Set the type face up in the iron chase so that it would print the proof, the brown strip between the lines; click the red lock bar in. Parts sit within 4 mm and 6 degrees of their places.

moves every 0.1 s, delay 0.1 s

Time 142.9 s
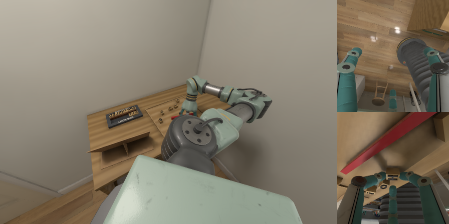C543 R524633364488593466566482427032t500475647i520513647m481511646e579572333 L388583217500600500528500596142t500582647i571459647m429459647e390537148 E426543

R501491499
R501484499e500496501
R501478499
R500476499
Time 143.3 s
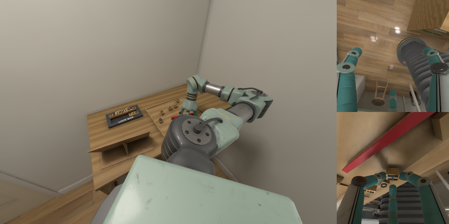C543 R524631364488593466566482427029t500475647i520513647m483510646e580571333 L388583217500600500528500596142t500582647i571459647m429459647e390537148 E426543

R501482498500501499500
hold
hold
R500497499500500500500
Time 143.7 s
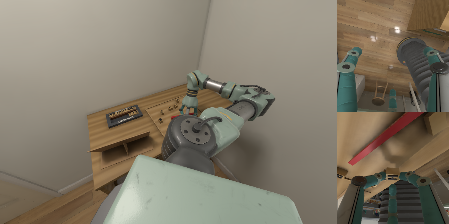C543 R524626364488593467565482426029t500475647i520513647m483510646e580569333 L388583217500600500528500596142t500582647i571459647m429459647e390537148 E426543

Ri497495498
hold
R499498499
R493497500500501500500
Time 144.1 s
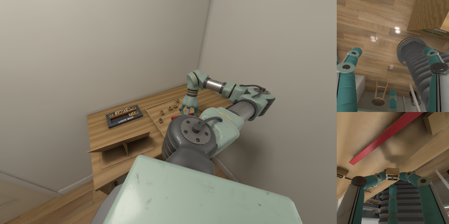C543 R524625364488593466565482426029t500475647i520512647m483510646e580568334 L388583217500600500528500596142t500582647i571459647m429459647e390537148 E426543

R483496502501503500500
R466495505501507500500e483511519
R451495508501510500500e474516527
R438494510501512500500e465519534
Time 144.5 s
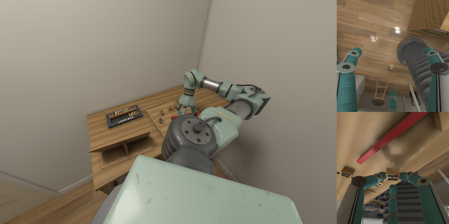C543 R515625366486594468561482423029t500475647i520512647m483510646e576571338 L388583217500600500528500596142t500582647i571459647m429459647e390537148 E426543

R429494512502514500500e456519539
R424495512502515500500e452515540
R421495512502515500500e447510541
R421496512501516500500e444503540
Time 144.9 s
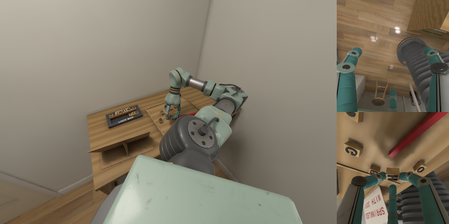C543 R492624370482594471549483414029t500475647i520512647m483510646e562576350 L388583217500600500528500596142t500582647i571459647m429459647e391537148 E426543

R421497513501516500500e443496538
R421498513501516501500
R421498514501516501500e442468535
R422499514501516501500e440453533
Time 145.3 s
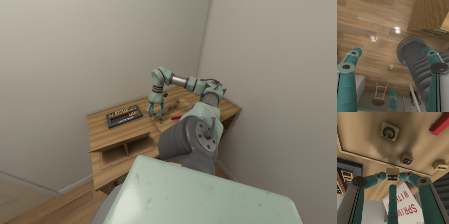C543 R467624375478594475534483407029t500475647i520512647m483510646e545573362 L388583217500600500528500596142t500582647i571459647m429459647e391537148 E426543

R422501513501516501500e435445530
R422503512500516501500e430448523
R424504511500516502500e428461517 Le499500501
R431505510500514502500
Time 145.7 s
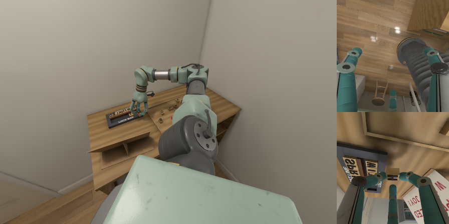C543 R443624380474594480518484403029t500475647i520512647m483510646e524557370 L388583217500600500528500596142t500582647i571459647m429459647e391537148 E426543

R440506508500512502500
R455506505499509502500
R471504503
R485504501500503501500
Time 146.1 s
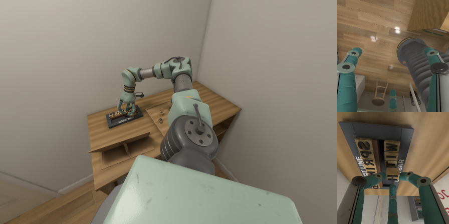C543 R427627382471594482507483402029t500475647i520512647m483510646e509553372 L388583217500600500528500596142t500582647i571459647m429459647e391537148 E426543

R494506500
R499510499
R501512499
R502512498501500501500
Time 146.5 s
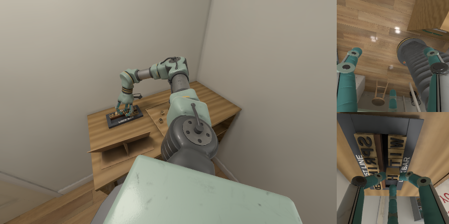C543 R425630383470594482506483402029t500475647i520512647m483510646e507553372 L388583217500600500528500596142t500582647i571459647m429459647e391537148 E426543

R503511498
R506507499502500501500
R508504500
R507502500
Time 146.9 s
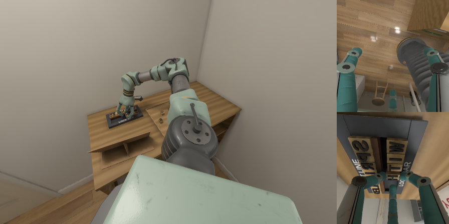C543 R426633383470594484506485401029t500476647i520513647m483510646e508554372 L388583217500600500528500596142t500582647i571459647m429459647e391537148 E426543

hold
R501500499500500500500
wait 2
R501499499
hold
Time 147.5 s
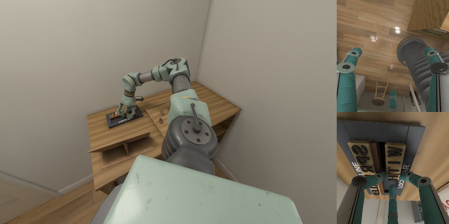C543 R427633383469594484506485401029t500476647i520513647m483510646e509555372 L388583217500600500528500596142t500582647i571459647m429459647e391537148 E426543

hold
Rt500501500i499497500
R501498498t500499500i500499500
Rt500498500i501501500m499501500
R501497499t500497500i503501500m497502500
R501496499t500496500i504502500m496502500
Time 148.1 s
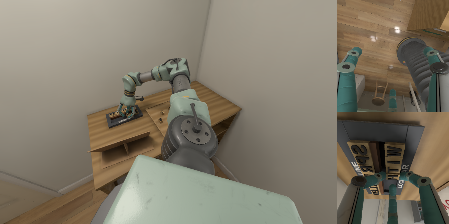C543 R427633383470594484506485401031t500475646i521514647m482511646e509555372 L388583217500600500528500596142t500582647i571459647m429459647e391537148 E426543

R501495499i503501500
R500491499
R501487499t500497500
R503482498t500499500m498501500
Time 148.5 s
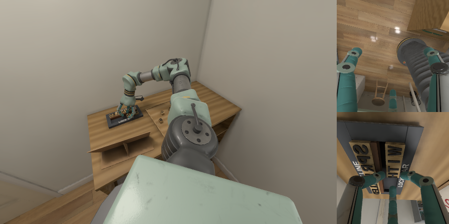C543 R427631383469594484506485401038t500471646i523515647m479512646e509554372 L388583217500600500528500596142t500582647i571459647m429459647e391537148 E426543

R508480498500498500500t500504500i496496500m501499501
R519482498501494499500
R533487498502490499500t500505500m502499501
R549490498502485498500t500502499i497498498m502499499
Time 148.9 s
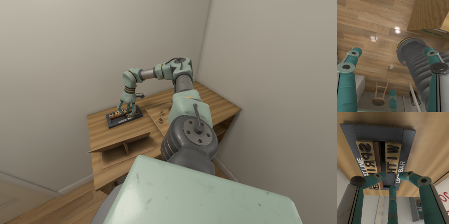C543 R431626383471594483511486402032t500475646i520512647m480511647e515554372 L388583217500600500528500596142t500582647i571459647m429459647e391537148 E426543

R562493498502481497500t500503499i496498498m504498498
R572494498502477497500t500501500i501500500m501500500
R578495498502475497500i502501501m499501501e555522485
R581495498502474497500t500500501i502501501
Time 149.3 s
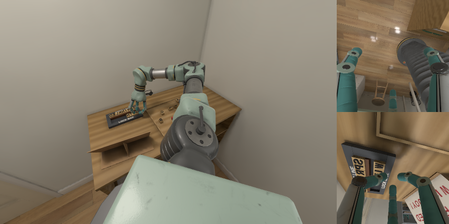C543 R452625382478595480532488406028t500477646i519511646m481511646e531559369 L388583217500600500528500596142t500582647i571459647m429459647e391537148 E426543

R583496497501474497500
R583496497501474497500
R584496497500473497500
R584496498500473498500e545501476
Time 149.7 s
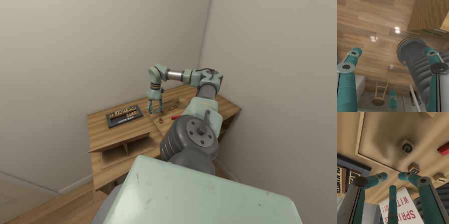C543 R478624382486596476557488418029t500477647i520511646m480511646e548564362 L388583217500600500528500596142t500582647i571459647m429459647e391537148 E426543

R584497498499473498500e543495475
R584497498498473498500e541489474
R583498498498473498500e538483474
R583498498497473499500e534479475
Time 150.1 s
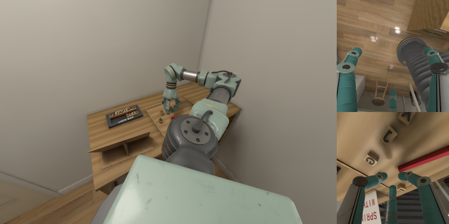C543 R504624381496596472577486438029t500477647i520511646m480511647e562562353 L388583217500600500528500596142t500582647i571459647m429459647e391537148 E426543

R583498497497473499500e531476476
R582498498496474499500e526475477
R580498498496475500500e522475479
R572499498496477500500e517476482
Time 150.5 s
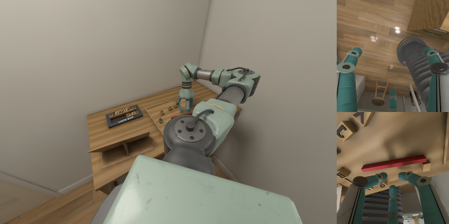C543 R530624381504595468591483462029t500477647i520511646m480511647e571555345 L388583217500600500528500596142t500582647i571459647m429459647e390537148 E426543

R561500498496480500500e513481485
R545502498497485500500
R530503498498490500500
R517506499
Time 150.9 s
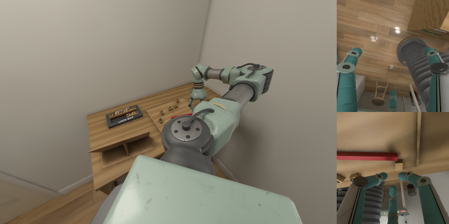C543 R546624380510594466596483480029t500477647i520511646m480511647e574550341 L388583217500600500528500596142t500582647i571459647m429459647e390537148 E426543

R508508499
R503509499
R501509499
R501507499
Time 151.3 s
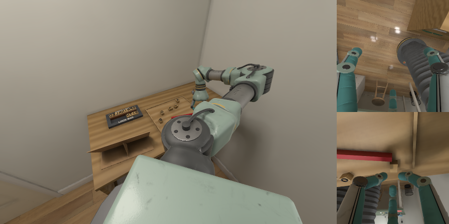C543 R548627380511593466597482482029t500477647i520511646m480511647e574551341 L388583217500600500528500596142t500582647i571459647m429459647e390538148 E426543

R501505499
hold
hold
hold
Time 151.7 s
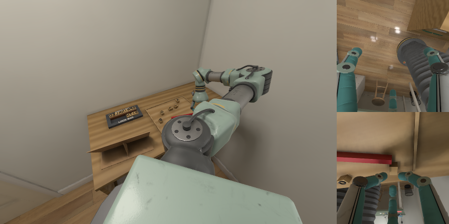C543 R548629380511593466597482482029t500477647i520511646m480511647e574552342 L388583217500600500528500596142t500582647i571459647m429459647e390538148 E426543

hold
R500498499501506500500t500494500i505503500m495503500
R500498499503514499500
R500497499506526499500e511512488
R501497499507536499500
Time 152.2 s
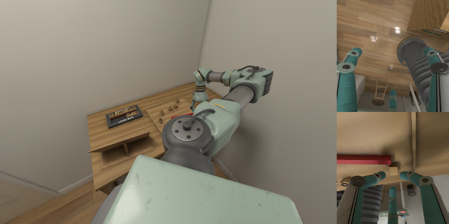C543 R548629380508594467594482471040t500472647i524514646m476514647e576553340 L388583217500600500528500596142t500582647i571459647m429459647e390538148 E426543

R501497499508546500500e518525477 Le500499501
R501497499507553500500
R500497499505557502500e518533472
R500497500502559503500
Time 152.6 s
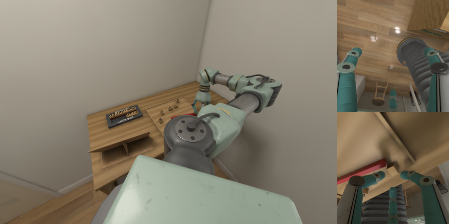C543 R547628381492597475566486426041t500471647i525514647m475514647e581561332 L388583217500600500528500596142t500582647i571459647m429459647e390537148 E426543

R500497500500559504500e512537474
R500497500497557505500
R500497499496552506500
R501498499495544506500e504531481
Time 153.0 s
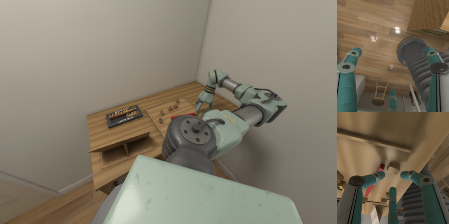C543 R547628381474595484511487402041t500471647i525514647m475514647e585572324 L387583217500600500528500596142t500582647i571459647m429459647e390537148 E426543

R501499499495532505500
R500500499496521504500
R500500499498512502500
R500501499
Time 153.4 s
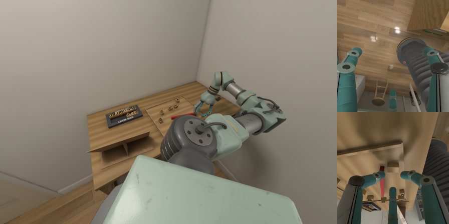C543 R546628382466593489483482403041t500471647i525514647m475514647e585578321 L387582217500600500528500596142t500582647i571459647m429459647e390537148 E426543

R501501499
R501501499
hold
R501500499
